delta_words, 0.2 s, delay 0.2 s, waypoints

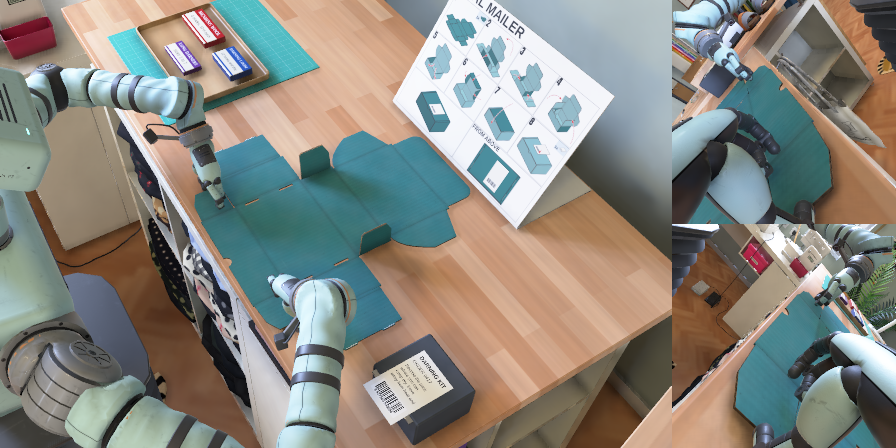R -87 1101 702, -7 99 11, -51 -13 85, 33, tips 14 7 92, 13 68 91, 5 37 63. L -238 1101 954, 7 99 -11, -51 13 85, 33, tips 14 -7 92, 13 -68 91, 5 -37 62. Base. Camera 1108, 0 78 63, 100 0 0

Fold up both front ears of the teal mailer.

R left 9 up 27 away 10 tipaway 0 close 15t498506498i500501501m501500499 L right 4 up 27 near 13 tipaway 0 close 15t499494498i500501500m500500501 B500500500
